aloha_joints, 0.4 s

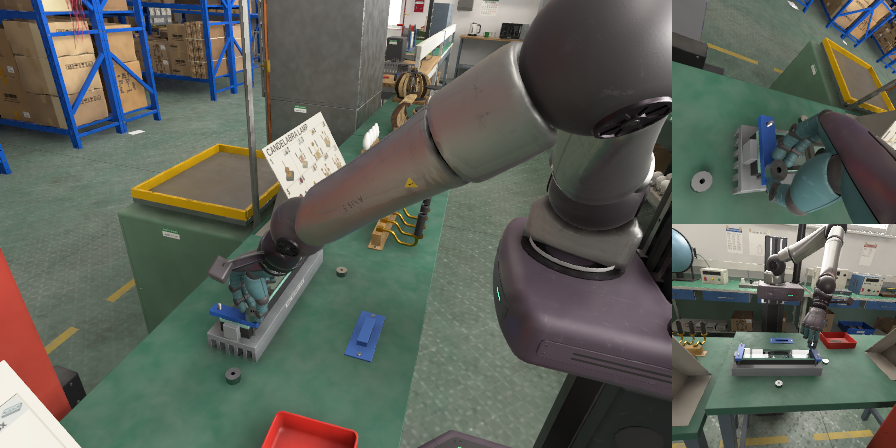R joints -67 58 -53 109 -141 -13 -148, 528 133 916, 0 0 -100, 86 -51 0, 21, tips 15 27 124, 24 64 126, 7 64 125, -10 40 66, -21 39 59. Torso joints 752. Base. Camera 258 587 1376, 24 -84 -49, -95 -30 4
[-1.172, 1.012, -0.928, 1.909, -2.453, -0.235, -2.592, 0.22, 0.015, 0.027, 0.124, 0.024, 0.064, 0.126, 0.007, 0.064, 0.125, -0.010, 0.040, 0.066, -0.021, 0.039, 0.059, 0.752, 0.000, 0.000, 0.000]

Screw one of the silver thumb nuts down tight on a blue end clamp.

[-1.291, 1.234, -1.139, 1.785, -2.408, -0.598, -2.209, 0.05, 0.016, 0.035, 0.123, 0.023, 0.059, 0.124, 0.006, 0.059, 0.124, -0.010, 0.040, 0.065, -0.022, 0.040, 0.059, 0.752, 0.000, 0.000, 0.000]
